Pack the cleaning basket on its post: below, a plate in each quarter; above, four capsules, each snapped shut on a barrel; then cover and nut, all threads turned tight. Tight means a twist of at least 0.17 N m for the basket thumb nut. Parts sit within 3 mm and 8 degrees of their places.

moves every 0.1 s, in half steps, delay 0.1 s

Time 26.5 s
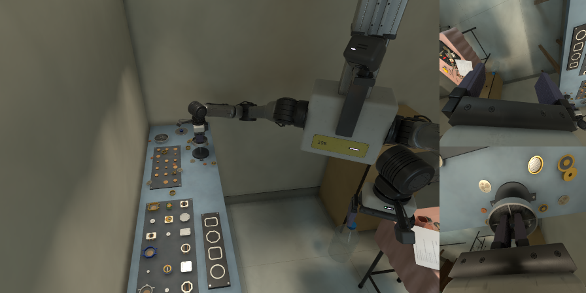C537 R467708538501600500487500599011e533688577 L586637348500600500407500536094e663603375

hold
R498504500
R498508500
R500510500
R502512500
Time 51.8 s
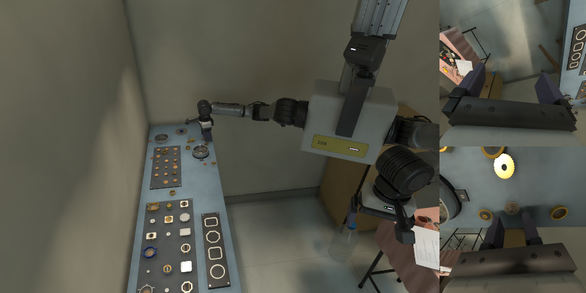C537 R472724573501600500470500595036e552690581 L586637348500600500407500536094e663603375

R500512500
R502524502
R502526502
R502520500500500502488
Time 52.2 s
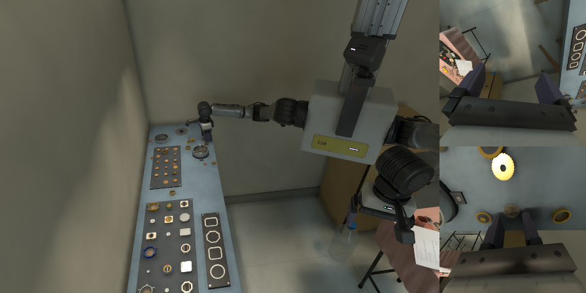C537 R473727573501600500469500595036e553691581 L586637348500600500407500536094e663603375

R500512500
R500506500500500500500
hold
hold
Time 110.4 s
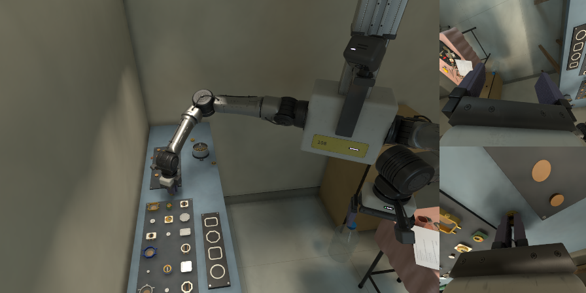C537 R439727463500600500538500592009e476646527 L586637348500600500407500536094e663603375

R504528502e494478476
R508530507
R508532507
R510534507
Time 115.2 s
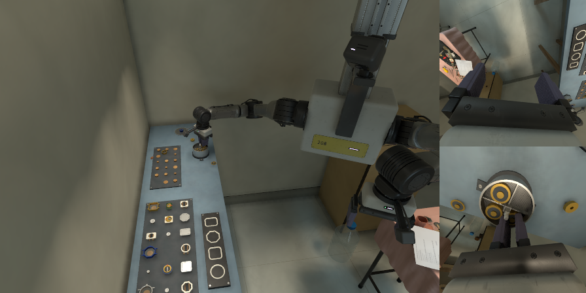C537 R471718543500600500432500573013e542686581 L586637348500600500407500536094e663603375

R506476496500502500512
R492462495500504500500
R470456492498506502500
R439468486496514506500
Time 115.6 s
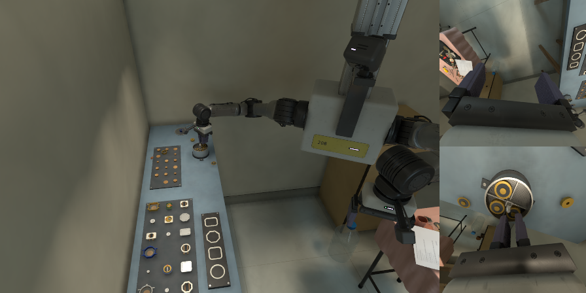C537 R470712543500600500434500575013e541684582 L587637348500600500407500536094e663603375

R411486478493522508500
R397496475493524508500
R393500475495524510500
R393500477495526510500
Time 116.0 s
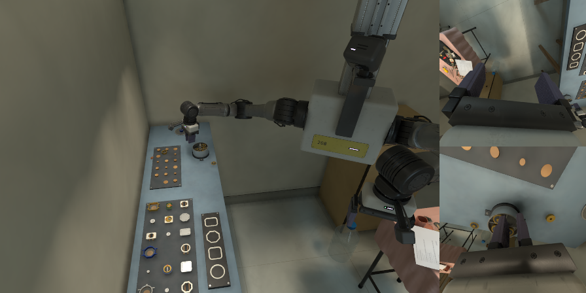C537 R448709538493600496448500585025e523683574 L586637348500600500407500536094e663603375

R391500477495526512500
R391500477495526512500
R391500477497526512500
R393500477497526512500
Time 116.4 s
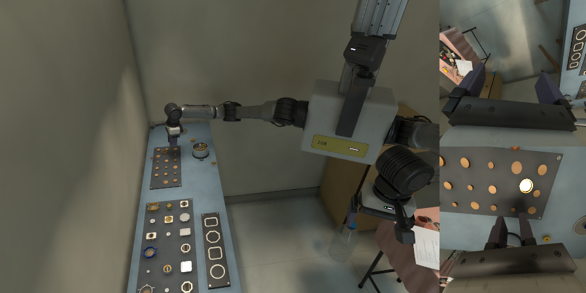C537 R428709533486599494463501593025e510682566 L586637348500600500407500536094e663603375

R393502479497526512500
R397512479497524512500
R409524482499522510500
R439546488499514508500e465482458
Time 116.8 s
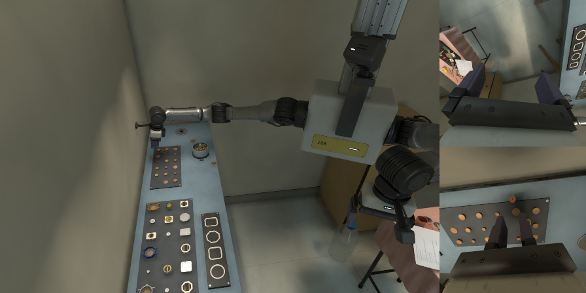C537 R403711528477597496483500599025e492675550 L586637348500600500407500536094e663603375

R468562494500508506500
R490554499
R498536500
R498516500
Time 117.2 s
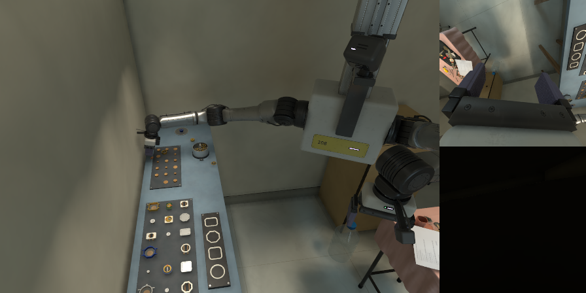C537 R399722528475597497487500599025e490675546 L586637348500600500407500536094e663603375

hold
hold
R502502500
hold
hold
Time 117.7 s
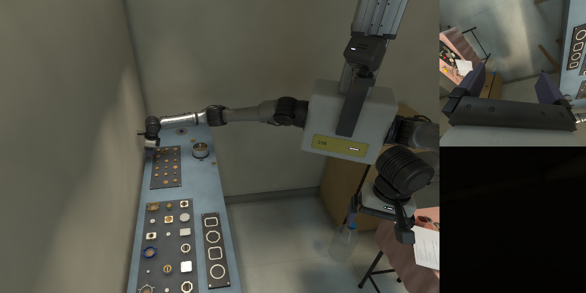C537 R398722528475597497487500599025e490675546 L586637348500600500407500536094e663603375

R496512502
R494524502
R496526500
R498520500500500500488
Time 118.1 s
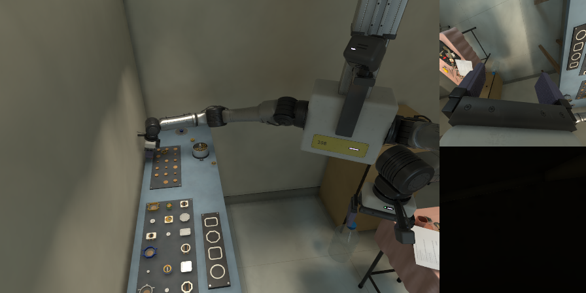C537 R398725528475597497487500599025e490676545 L586637348500600500407500536094e663603375

R500512500
R500504500
R500502500
hold
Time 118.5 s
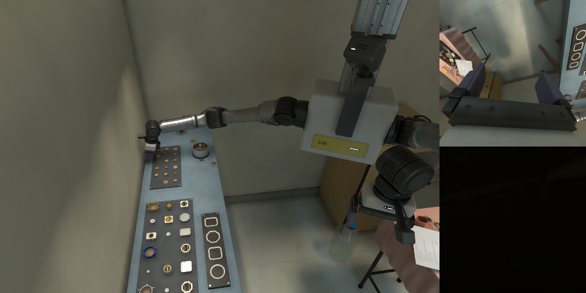C537 R398728528475597497487500599017e490677544 L586637348500600500407500536094e663603375

hold
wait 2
R502490500
R506478500500500502500
R510464505499500510500
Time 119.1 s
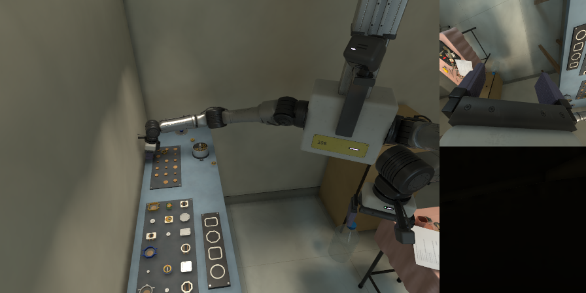C537 R398727528475597497487500599016e490677544 L586637348500600500407500536094e663603375

R517460513497500518500
R535472524496500528500
R550488535496500534500
R556498540494500536500e596552568
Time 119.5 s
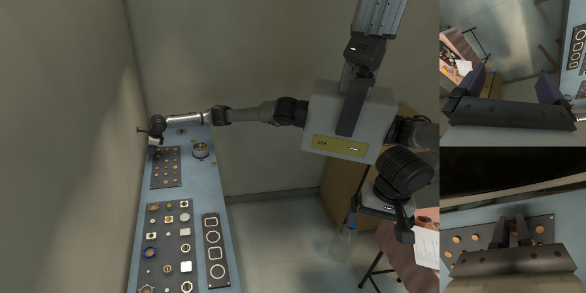C537 R403719531459591495487500599016e504684558 L586637348500600500407500536094e663603375

R552498535494500536500
R535496524496500528500
R517498511497500518500
R506498502499500510500
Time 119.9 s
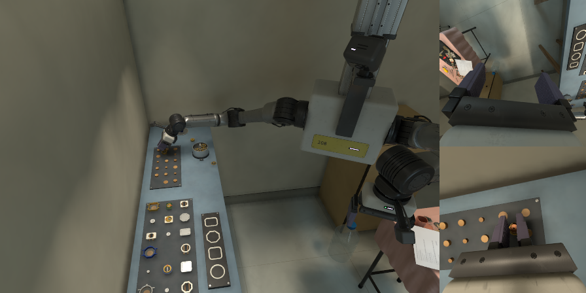C537 R413719538441580492487500599016e517691566 L587637348500600500407500536094e663603375

hold
hold
hold
R498510500
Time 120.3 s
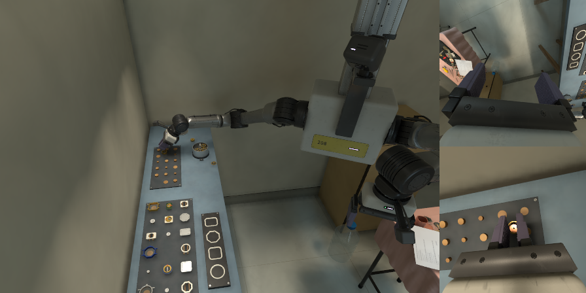C537 R414719538437577492487500599016e520693566 L586637348500600500407500536094e663603375

R498520498
R500520498
R500516498500500498510
R500510500
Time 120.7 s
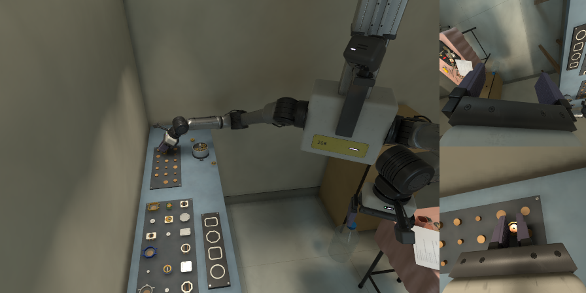C537 R413722538437578492487500599016e520694566 L586637348500600500407500536094e663603375

hold
hold
hold
R500500500500500500492
hold
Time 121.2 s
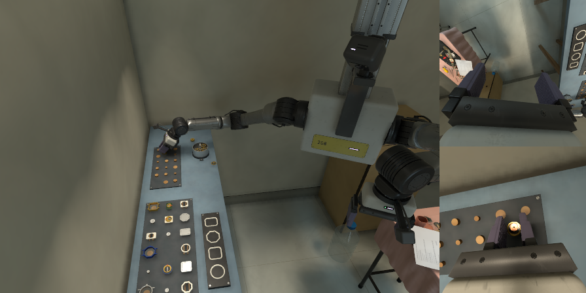C537 R413723538438578492487500599026e520694565 L586637348500600500407500536094e663603375

hold
hold
hold
R500490500
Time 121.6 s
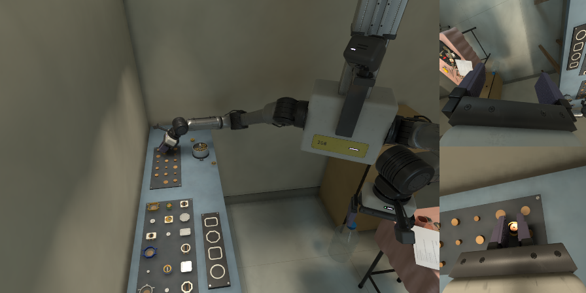C537 R413723538438578492487500599018e520694565 L586637348500600500407500536094e663603375

R502478500
R510462497500498498500
R525454492500498494500
R555468484503496486500
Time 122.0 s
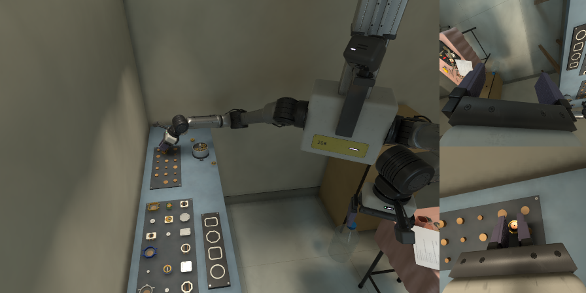C537 R414718538438578492486500599018e520692566 L586637348500600500407500536094e663603375

R582488475503494478500
R598500472504494472500e533514510
R602504471504494470500e534518506
R602504469506492472500
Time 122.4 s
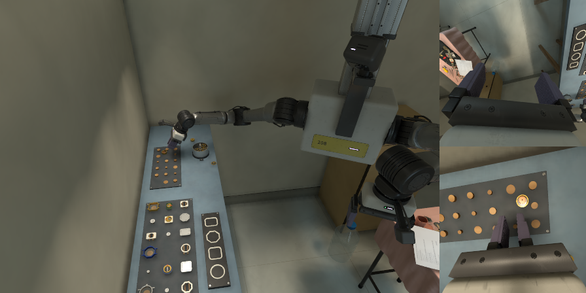C537 R433714532453588492482500598018e527693571 L586637348500600500407500536094e663603375

R604504469506492472500
R604504471506492470500
R604504471506492470500
R606504471506494470500
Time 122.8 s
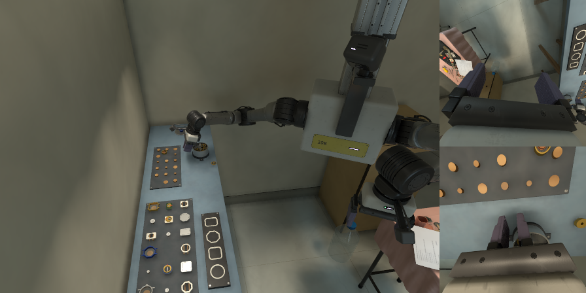C537 R453714526470595493477500597018e532692573 L586637348500600500407500536094e663603375

R604502471508494470500
R602502471508492472500e511488513
R594508472506492474500e509480517
R569526480505496480500
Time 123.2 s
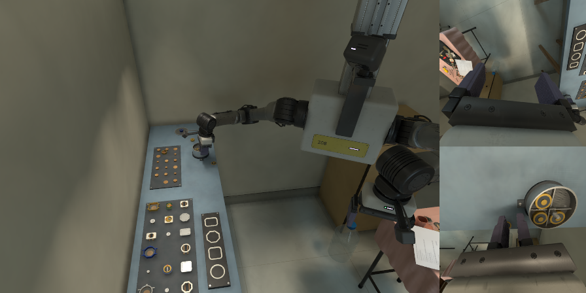C537 R475715520490599498472499596018e536691576 L586637348500600500407500536094e663603375

R543540489503498486500
R520538493
R506528498
R500516500
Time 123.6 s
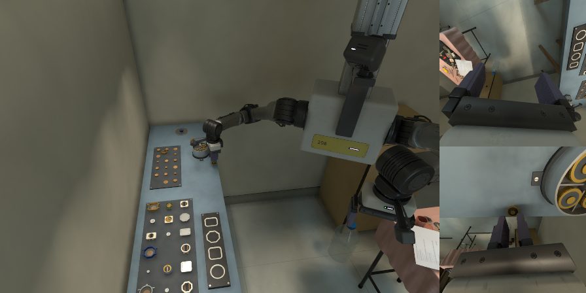C537 R486721517500600500470500595018e538691577 L586637348500600500407500536094e663603375

hold
hold
hold
R500512500
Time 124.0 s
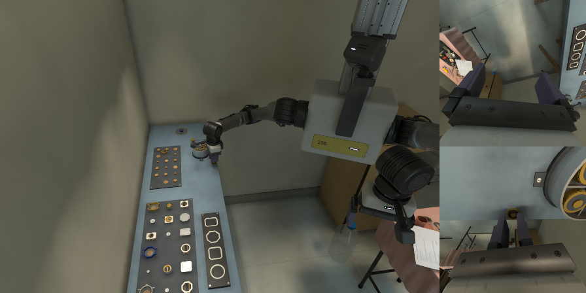C537 R486723517500600500470500595018e539691577 L586637348500600500407500536094e663603375

R500524500
R500526500
R500520500500500500489
R500512500
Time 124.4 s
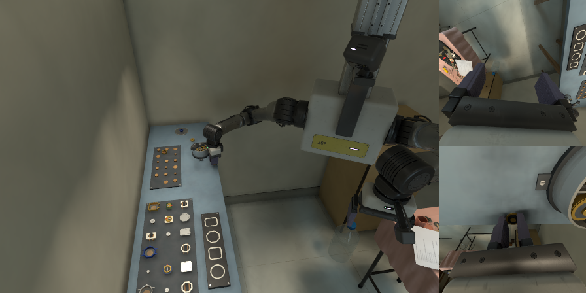C537 R486728517500600500470500595018e540692577 L586637348500600500407500536094e663603375

R500506500
hold
hold
hold
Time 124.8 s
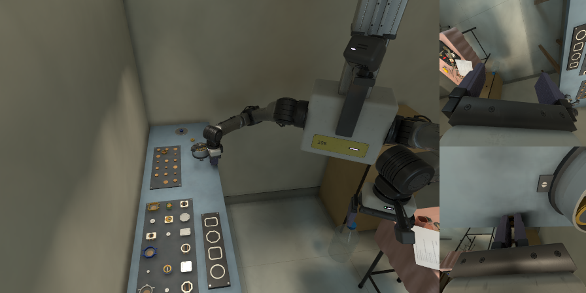C537 R486729517500600500470500595009e540693576 L586637348500600500407500536094e663603375

hold
R500500500500500500497
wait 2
R500490500
R498478502
R494454504
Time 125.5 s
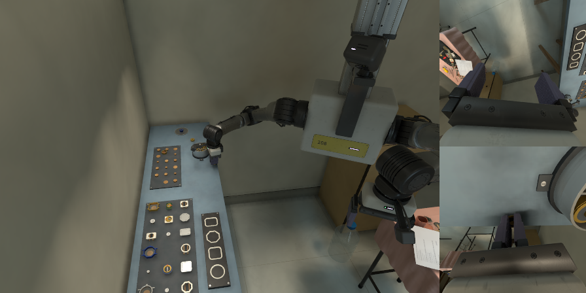C537 R486727517500600500470500595009e540693577 L586637348500600500407500536094e663603375

R484436505
R457442511
R429458519
R412478526
